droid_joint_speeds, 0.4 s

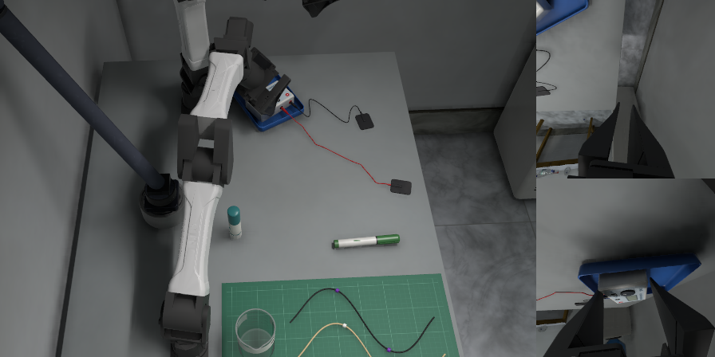R joints 79 61 35 56 114 37, 214 261 31, 47 33 -82, -58 81 -1, 75. L joints -23 -1 100 58 90 -29, 349 448 144, 34 15 -93, 6 98 18, 20. Camera 194 -690 1121, 2 56 -83, 100 -5 0

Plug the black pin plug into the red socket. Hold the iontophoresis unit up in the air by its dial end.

[0.00, -0.18, 0.01, 0.22, 0.00, 0.00, 0.00, 0.00, 0.00, 0.00, 0.00, 0.00, 0.00, 0.74]
